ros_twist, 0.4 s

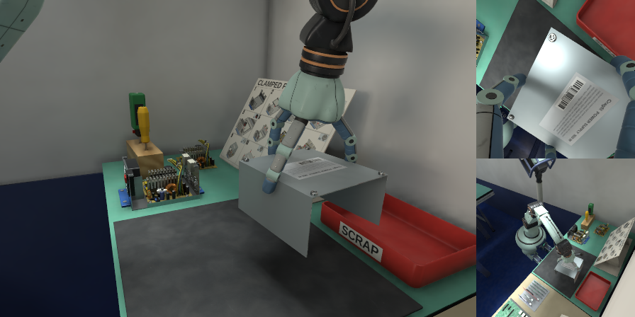R 522 -133 166, -3 23 -97, 15 -96 -23, 140, tips 0 -56 151, 83 36 139, -81 35 140. Base. Camera 247 -522 330, 39 87 -31, 91 -41 1

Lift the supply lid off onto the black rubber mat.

twist: {linear: {x: 0.007, y: -0.018, z: -0.133}, angular: {x: 0.00, y: 0.00, z: -0.07}}
gripper: {position: 0.125}
thumb: {thumb_x: 0.000, thumb_y: 0.000, thumb_z: 0.000}
index: {index_x: 0.000, index_y: 0.000, index_z: 0.000}
middle: {middle_x: 0.000, middle_y: 0.000, middle_z: 0.000}
cmd_vel: {linear: {x: 0.000, y: 0.000}, angular: {z: 0.000}}
